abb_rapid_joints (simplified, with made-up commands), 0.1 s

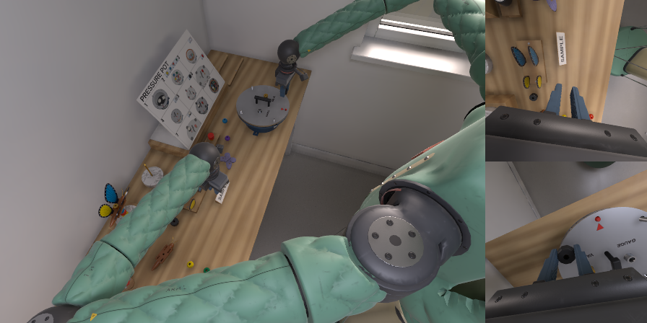R joints 91 40 -118 101 -95 63 -141, 755 -193 130, 0 0 -100, -40 92 0, 30. L joints 85 70 -110 131 72 -73 -8, 538 328 180, 0 0 -100, -95 -31 0, 18. Torso joints 832. Base. Camera 126 475 1073, 42 -28 -86, -61 -79 -4
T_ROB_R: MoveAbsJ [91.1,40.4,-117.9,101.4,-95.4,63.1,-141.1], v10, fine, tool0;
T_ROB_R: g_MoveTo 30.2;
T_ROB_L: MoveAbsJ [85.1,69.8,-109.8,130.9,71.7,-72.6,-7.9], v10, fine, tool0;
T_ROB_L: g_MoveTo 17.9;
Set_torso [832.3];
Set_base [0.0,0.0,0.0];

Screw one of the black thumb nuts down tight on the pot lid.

T_ROB_R: MoveAbsJ [90.7,40.2,-118.0,101.1,-95.7,62.7,-141.0], v30, fine, tool0;
T_ROB_R: g_MoveTo 0.0;
